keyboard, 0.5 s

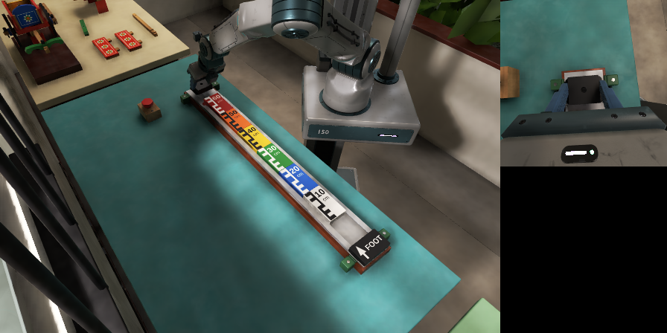R -172 717 1008, -31 85 42, 81 0 59, 55. Base. Camera 785, 0 75 66, 100 1 0

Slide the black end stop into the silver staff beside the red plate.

> d9 f18 s10 x10
